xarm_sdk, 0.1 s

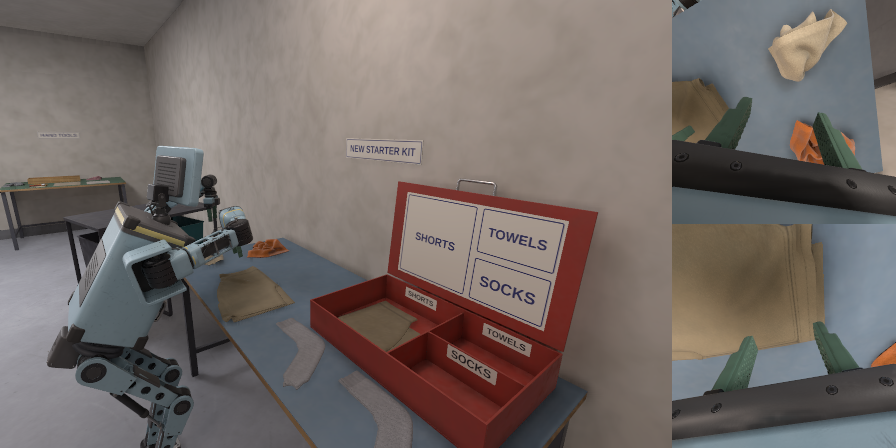R 483 134 961, 18 -1 -98, -1 100 -2, 64. L 456 417 1093, 1 -1 -100, 58 82 0, 70. Base. Camera -97 -1477 1561, 58 77 -26, 80 -60 1
right.set_servo_cartesian([483.0, 133.5, 961.0, -179.1, 10.1, -179.4])
right.set_gripper_position(492)
left.set_servo_cartesian([455.7, 416.9, 1092.7, 180.0, 0.7, 144.6])
left.set_gripper_position(539)
base.move(0.0, 0.0, 0.0)

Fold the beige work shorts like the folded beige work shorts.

right.set_servo_cartesian([487.9, 151.2, 941.0, -179.2, 10.9, -179.6])
left.set_servo_cartesian([454.8, 417.0, 1093.2, 179.8, 0.7, 144.7])
base.move(0.0, -0.1, 0.0)
